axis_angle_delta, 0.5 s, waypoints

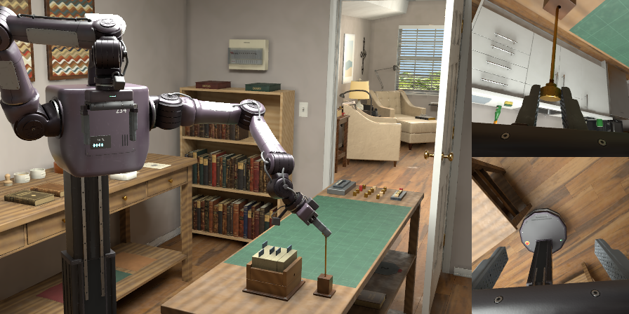R 430 -111 1415, 0 0 -100, 0 -100 0, 110. L 480 583 1065, 36 63 -69, -88 48 -3, 25. Base. Camera 1807 -640 1650, -82 54 -19, 55 84 1

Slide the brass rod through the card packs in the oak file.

right position: -0.1 0.0 0.0
left position: -5.4 -4.0 0.8; rotation: -0.47 -0.64 0.61 46.1; gripper: 0.0
base: 0.0 0.0 0.0
